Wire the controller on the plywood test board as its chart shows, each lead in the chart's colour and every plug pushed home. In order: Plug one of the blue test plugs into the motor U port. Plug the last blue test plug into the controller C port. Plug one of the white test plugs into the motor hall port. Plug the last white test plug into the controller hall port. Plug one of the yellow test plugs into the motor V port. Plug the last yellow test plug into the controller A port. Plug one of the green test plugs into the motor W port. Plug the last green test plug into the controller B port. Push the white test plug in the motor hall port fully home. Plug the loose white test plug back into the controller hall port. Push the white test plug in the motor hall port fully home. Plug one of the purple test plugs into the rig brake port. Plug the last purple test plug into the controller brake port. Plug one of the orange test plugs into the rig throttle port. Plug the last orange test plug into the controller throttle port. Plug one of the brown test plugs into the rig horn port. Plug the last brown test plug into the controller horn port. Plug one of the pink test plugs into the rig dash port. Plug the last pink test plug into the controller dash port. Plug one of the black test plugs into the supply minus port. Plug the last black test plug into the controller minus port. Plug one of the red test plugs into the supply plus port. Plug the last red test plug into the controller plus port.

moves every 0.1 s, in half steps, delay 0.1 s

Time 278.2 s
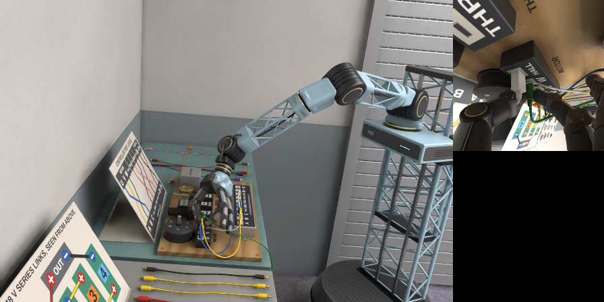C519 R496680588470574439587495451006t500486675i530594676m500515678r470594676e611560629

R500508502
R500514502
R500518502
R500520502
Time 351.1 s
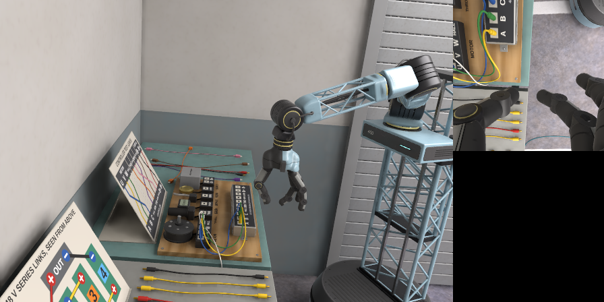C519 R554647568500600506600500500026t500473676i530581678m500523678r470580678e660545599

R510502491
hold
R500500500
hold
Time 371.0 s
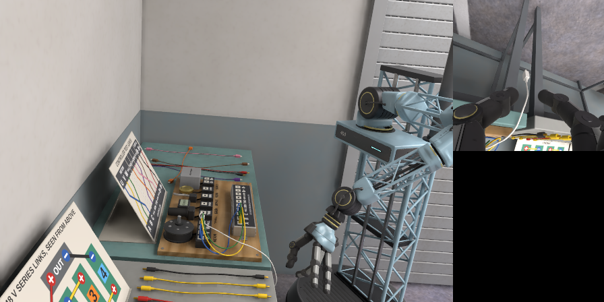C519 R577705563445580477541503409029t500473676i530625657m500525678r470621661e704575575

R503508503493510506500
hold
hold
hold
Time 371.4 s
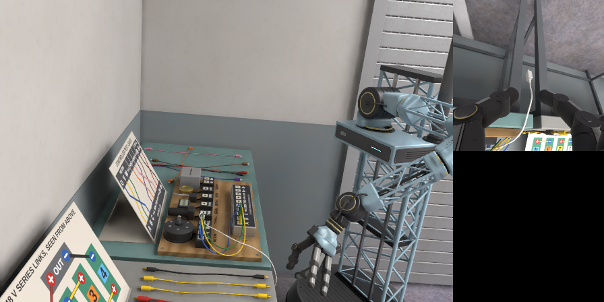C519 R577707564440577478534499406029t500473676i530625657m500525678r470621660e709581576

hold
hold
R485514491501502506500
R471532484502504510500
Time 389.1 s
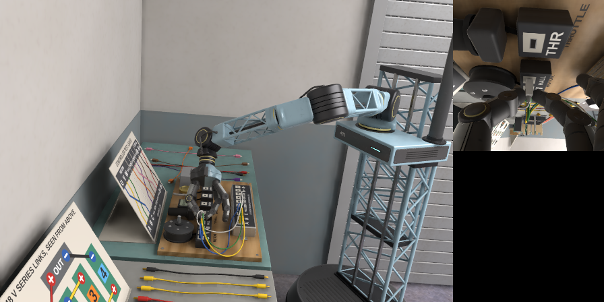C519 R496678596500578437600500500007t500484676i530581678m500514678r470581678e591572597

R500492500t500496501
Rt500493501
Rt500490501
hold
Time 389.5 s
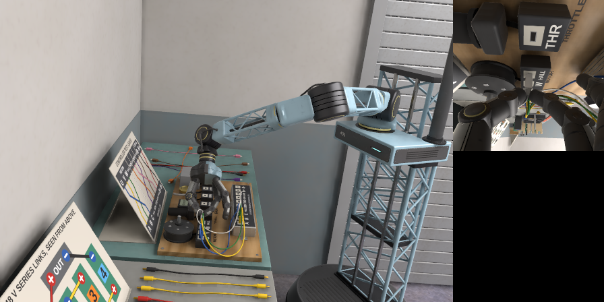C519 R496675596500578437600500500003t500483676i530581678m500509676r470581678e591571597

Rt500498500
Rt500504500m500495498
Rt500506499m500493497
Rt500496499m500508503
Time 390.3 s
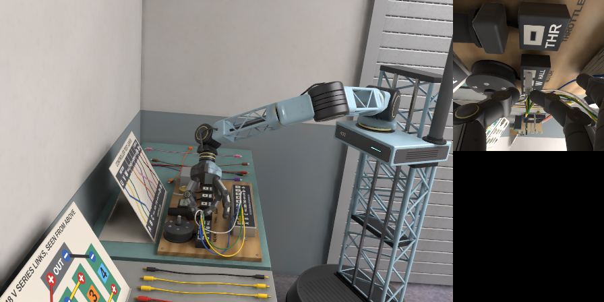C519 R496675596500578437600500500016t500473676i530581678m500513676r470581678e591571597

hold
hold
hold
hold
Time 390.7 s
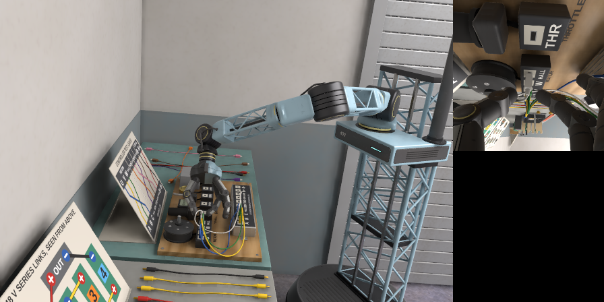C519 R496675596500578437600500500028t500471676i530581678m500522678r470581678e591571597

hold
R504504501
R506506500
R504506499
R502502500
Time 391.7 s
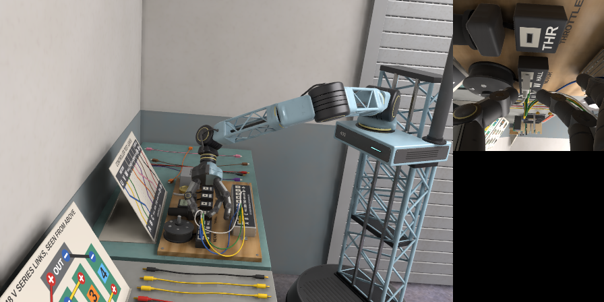C519 R497676596500578437600500500022t500475676i530581678m500520679r470581678e592571597

Rm500488496
Rm500490497
Rt500505499m500491497
Rt500507499m500490497
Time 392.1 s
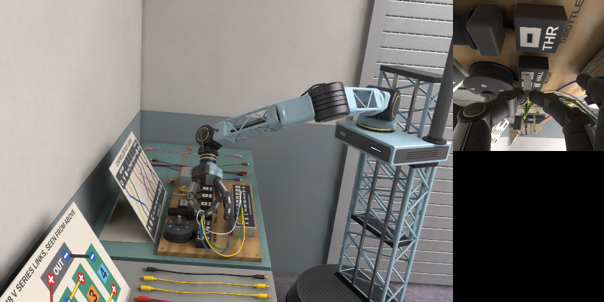C519 R497676596500578437600500500004t500483677i530581678m500510676r470581678e592571597

Rt500509498m500489496
Rt500511497m500488495
Rt500512495m500487494
Rt500513494
Rt500514493
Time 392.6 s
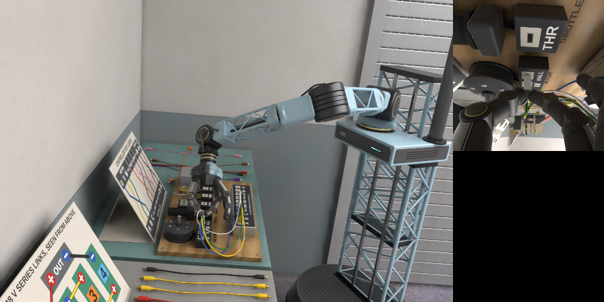C519 R497676596500578437600500500002t500484677i530581678m500509676r470581678e592571597

hold
R500504500
R500506502
R500510502
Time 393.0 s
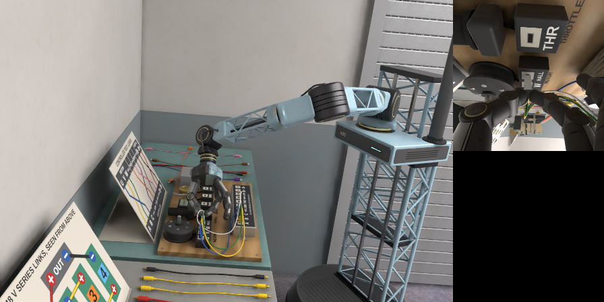C519 R497676596500578437600500500001t500485676i530581678m500510676r470581678e591571597

R500514500
R500518500t500499500m500489495
R502516500m500487494
R502516500t500500501m500487494
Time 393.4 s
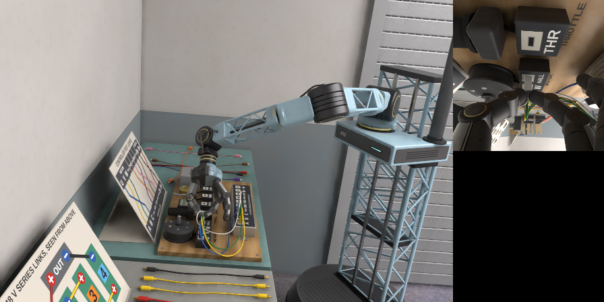C519 R496677597500577437600500501002t500484676i530581678m500509675r470581678e591572597

Rt500503500
Rt500506500m500488494
Rt500509499
hold
R500510500
R502506500
R502504500
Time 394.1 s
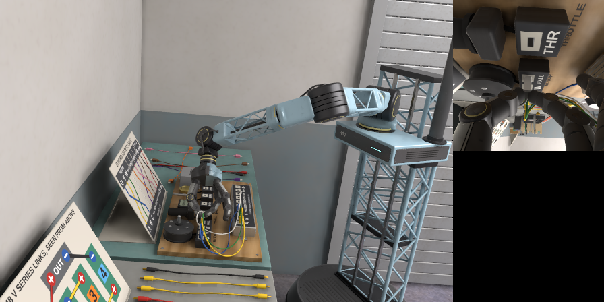C519 R496677597500577437600501500002t500483677i530581678m500509675r470581678e591572597

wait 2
Rt500490498m500507499
Rt500492497m500506499
Rt500492497m500506499
Rt500490498m500509501
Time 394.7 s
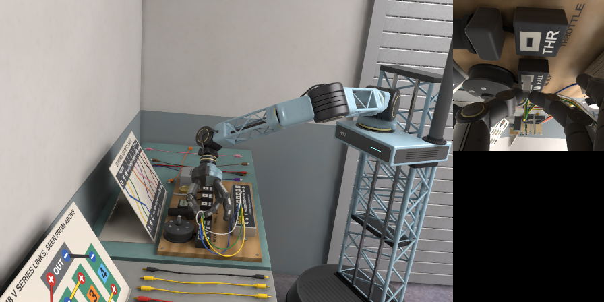C519 R497678597500578437600500500010t500478676i530581678m500512674r470581678e591572597

Rt500493500m500510503
Rt500497501m500507503
Rt500501502m500503503
R500498500t500502501m500501502
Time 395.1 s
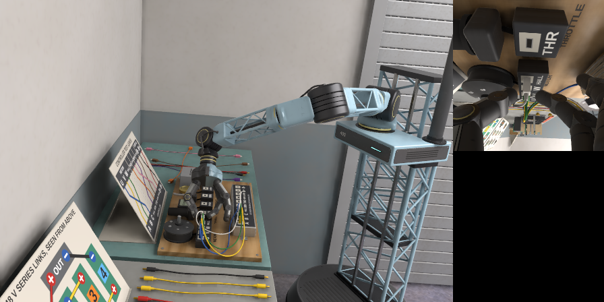C519 R497678597500578437600500500028t500471675i530581678m500522676r470581678e591572597

hold
hold
Rt500501500
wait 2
R498506500e500514498
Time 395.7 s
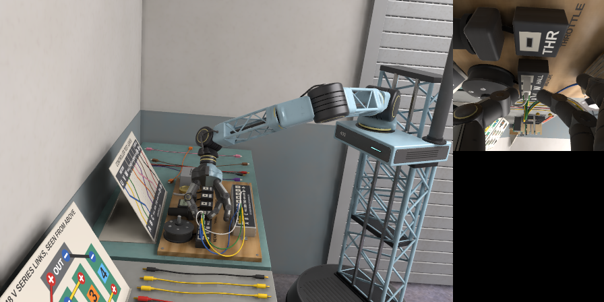C519 R497678597500578437600500500027t500473676i530581678m500523678r470581678e591572597

R496512501e500518498
R496516499e493512504
R496512499e495506503
R498508500
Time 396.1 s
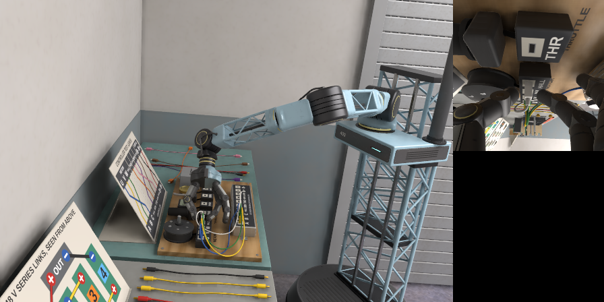C519 R496680596501578437600500501026t500473676i530581678m500523678r470581678e591574597

hold
hold
hold
Rt500512500m500491499
hold
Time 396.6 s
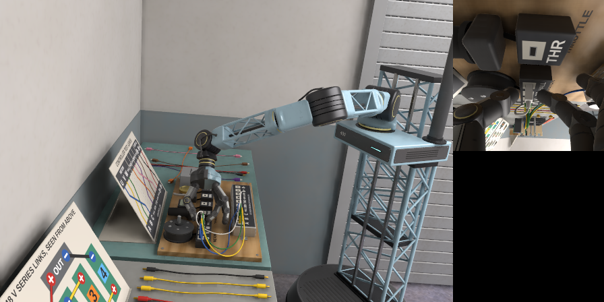C519 R496681597500578437600500500026t500473676i530581678m500523678r470581678e590575597

Rm500491499
Rm500491498
Rt500504500m500490498
Rt500506499
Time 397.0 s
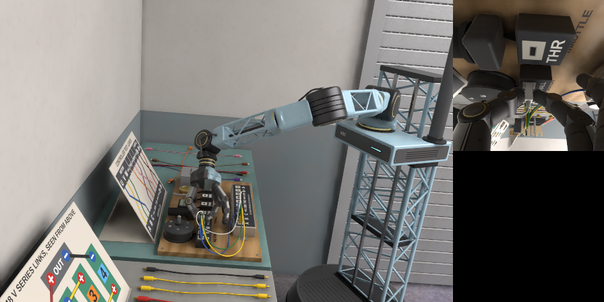C519 R496681597500578437600500500008t500483677i530581678m500514678r470581678e590575597

Rt500508498
Rt500509497m500491497
Rt500510496
Rt500511495
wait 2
R500498500
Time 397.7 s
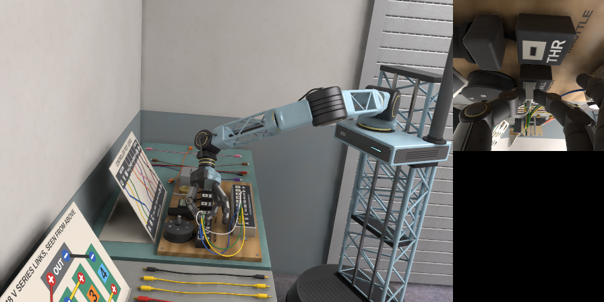C519 R496681597500578437600500500007t500485676i530581678m500515678r470581678e590575597

R500494500
hold
hold
hold
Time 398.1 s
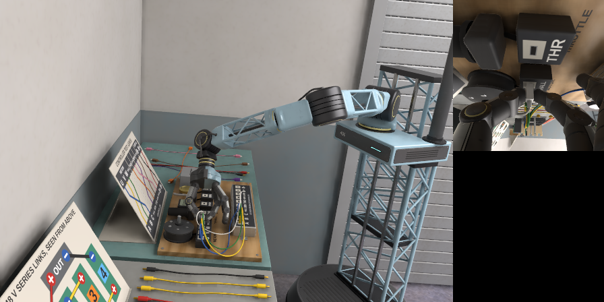C519 R496681597501578437600500500007t500485676i530581678m500515679r470581678e590575597

hold
R500494502
hold
hold
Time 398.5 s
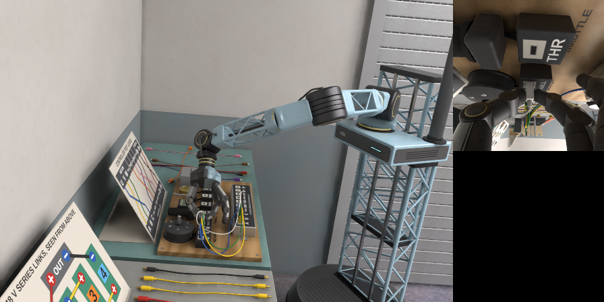C519 R496680597500578437600500500007t500485676i530581678m500516679r470581678e590574597

hold
R500500500
R500504500
R500508502
R500510502
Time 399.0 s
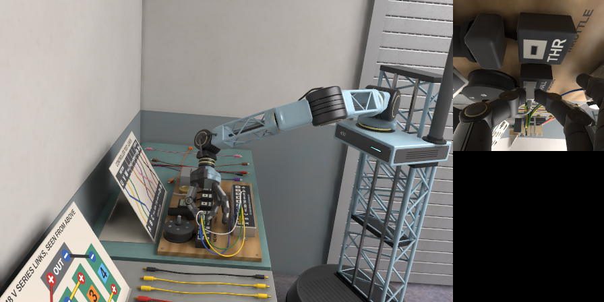C519 R496681596500578437600500501007t500486676i530581678m500516679r470581678e590575598

R500510502
hold
hold
R502506501
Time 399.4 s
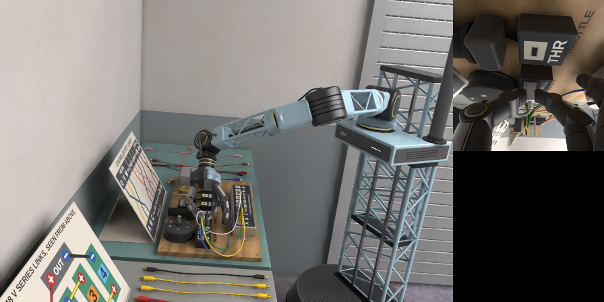C519 R495681597500578437600500501006t500486675i530581678m500516679r470581678e590575598

R502504501
hold
R500504502
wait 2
Rt500489499m500507500
Rt500492497
Rt500492497m500507499
R500500500t500489500m500504500
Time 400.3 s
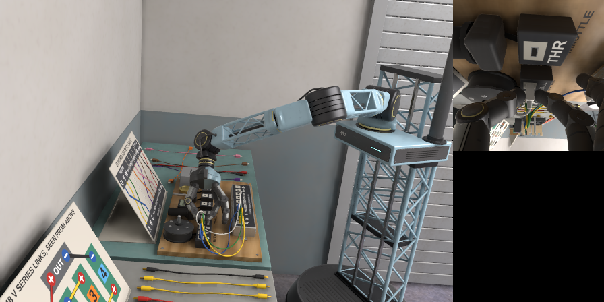C519 R496681597500578437600500501015t500481674i530581678m500520679r470581678e590575598

Rt500493502m500501500
hold
Rt500499502m500499500
hold
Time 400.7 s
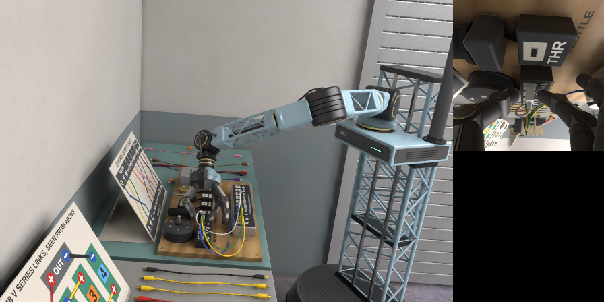C519 R495681597500578437600500500027t500473675i530581678m500523678r470581678e590575598

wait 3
R500496500
R500490502
R500474510
R501456520
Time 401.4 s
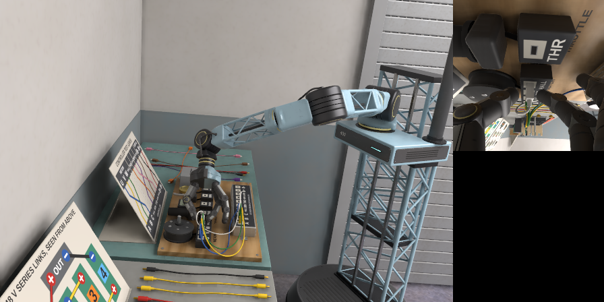C519 R496680597500578437600500500026t500473676i530581678m500523678r470581678e590574598

R500432535
R500416549e500450510
R498400560503504497500e501446512
R498394568505510495500e503438514
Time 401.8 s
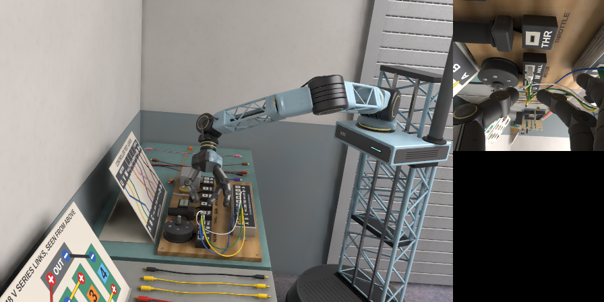C519 R496664606500578437600500500026t500473676i530581678m500523678r470581678e590566599

R497400581510520489500e502440516
R497418596513530485500e500450516
R497448604516538482500e498466515
R497472606520542481500e493486512
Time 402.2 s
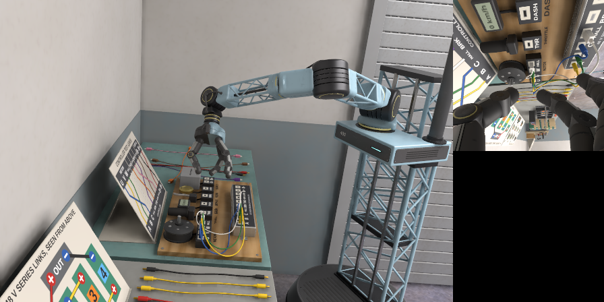C519 R495646621496582442599494485026t500473676i530581678m500523678r470581678e591553602

R496484602520542481500e492498508
R496488600520542481500e486504510
R497488597520544481500e486506510
R497488597520544481500e483510513
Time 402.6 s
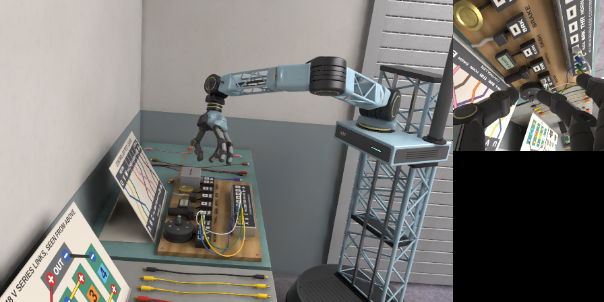C519 R495642643492589456588485454026t500473676i530581678m500523678r470581678e589551604

R497488596522542480500e479518514
R494488594522542480500e475518516
R494488594520544481500e472520519
R495488596520544481500e467524525
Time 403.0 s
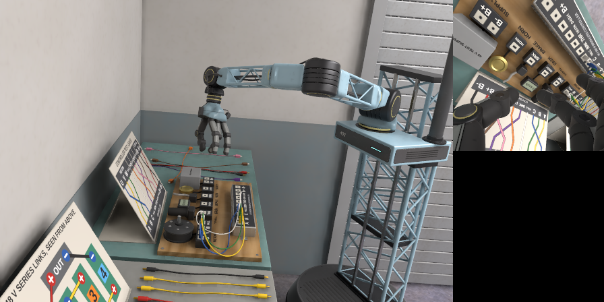C519 R494639667494596474562483424026t500473676i530581678m500523678r470581678e585554608

R497490596520542481500e464526530
R495490596520542481500e461526534
R495488598520542481500e456532540
R495488598520542483500
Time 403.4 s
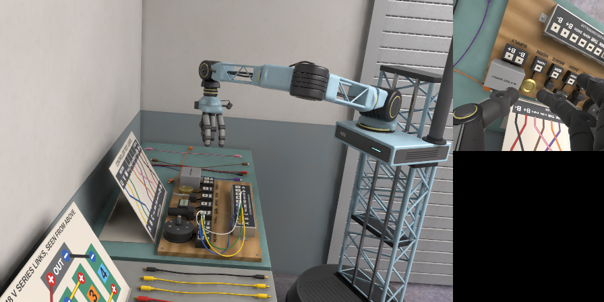C519 R493636688502599488532488406026t500473676i530581678m500523678r470581678e577559614

R495492588517538484500
R496492575513530486500
R498494558512522489500
R497494540509516494500
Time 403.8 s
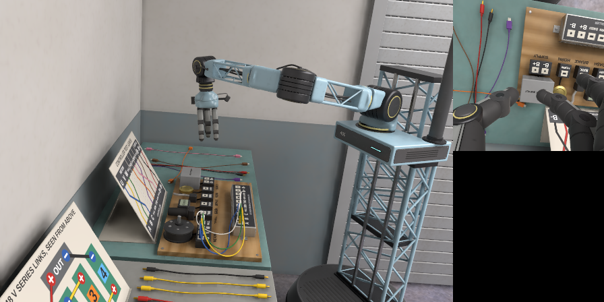C519 R493634706512599498506497400026t500473676i530581678m500523678r470581678e567564624

R499496521
R500500508502502500500
hold
hold
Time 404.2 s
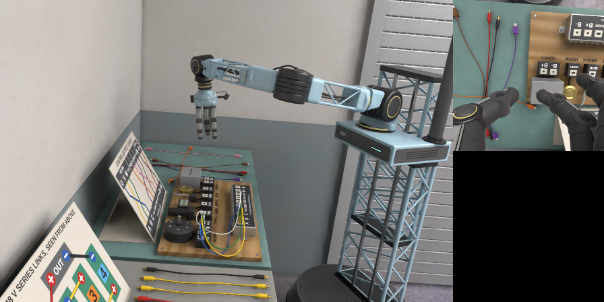C519 R493634710514599500500500400026t500473676i530581678m500523678r470581678e565565628

hold
B492500500
B477500500
B462500500
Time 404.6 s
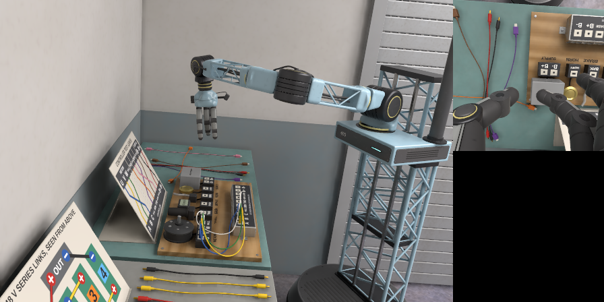C519 R494634711515599500500500400026t500473676i530581678m500523678r470581678e566566628

R507494502 B452500499
B446500499
B446500500
B451500500
